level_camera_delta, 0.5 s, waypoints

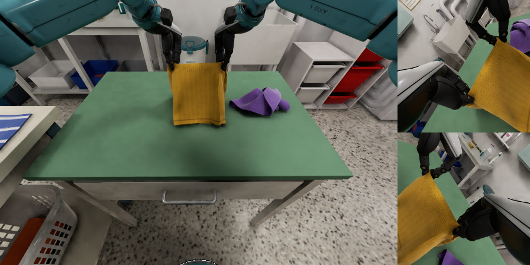R 75 214 476, 0 100 -1, -43 1 90, 0, tips 18 36 126, 23 52 126, 7 47 126. L -79 216 476, 0 100 0, -42 0 -91, 0, tips 15 -37 125, 21 -52 126, 4 -51 125. Base. Head 0 49. Camera 1215, 0 75 66, 100 0 0

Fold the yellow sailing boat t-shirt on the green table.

R501445501500500500500t501533485i496480491m497490494 L500444500500500500499t503470486i498521490m501508496 B500500500 E501500
